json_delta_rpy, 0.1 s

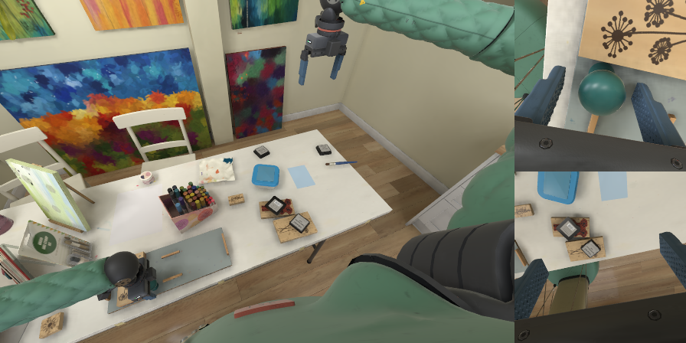R 672 -442 549, 0 0 -100, 0 -100 0, 110. L 405 269 41, 0 0 -100, 100 2 0, 66. Base. Camera 134 -29 834, 61 -23 -76, -35 -94 0

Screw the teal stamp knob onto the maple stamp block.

{"left": {"position": {"x": -0.1, "y": 0.6, "z": -0.1}, "grip": 0.24}}
